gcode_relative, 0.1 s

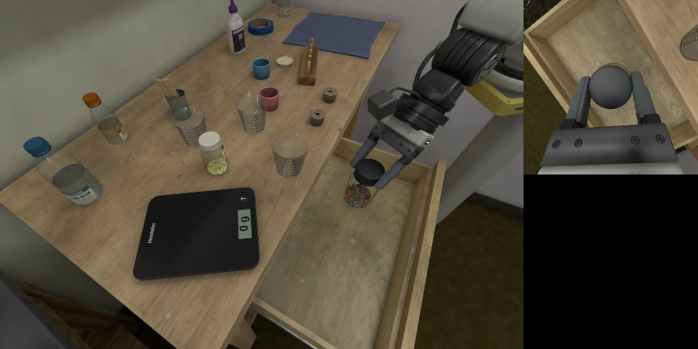R 488 170 277, 53 23 -82, 41 -91 0, 43. Camera 685 395 599, -5 -61 -79, -99 15 -5

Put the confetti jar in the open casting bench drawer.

G91 G1 X-2.3 Y2.9 Z-23.1 A0.1 B0.2 C0.6 S33.0
